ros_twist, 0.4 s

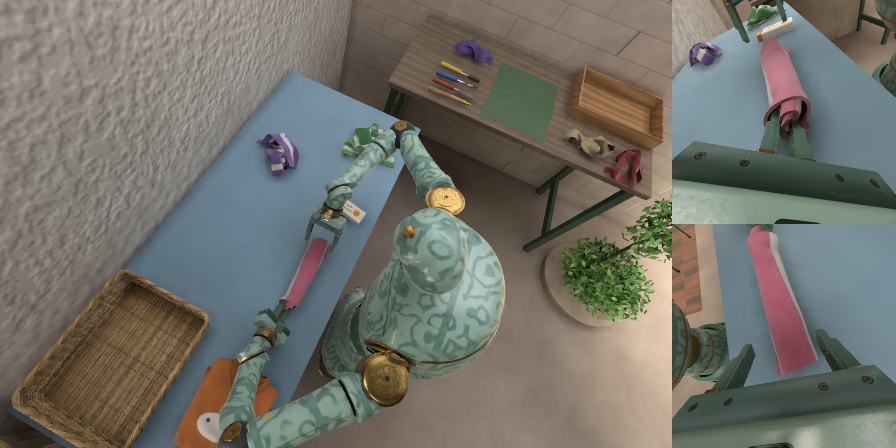R 376 -94 90, -3 59 -81, 100 -5 -8, 86. L 383 138 37, 0 -90 -44, -82 24 -51, 12. Base. Camera 256 322 1148, 9 -43 -90, -90 -43 12

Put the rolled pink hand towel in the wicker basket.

right_twist: {linear: {x: -0.001, y: 0.039, z: -0.008}, angular: {x: -0.42, y: -0.14, z: 0.15}}
right_gripper: {position: 0.086}
left_twist: {linear: {x: 0.000, y: 0.000, z: 0.000}, angular: {x: 0.00, y: 0.00, z: 0.00}}
left_gripper: {position: 0.006}
cmd_vel: {linear: {x: 0.000, y: 0.000}, angular: {z: 0.000}}
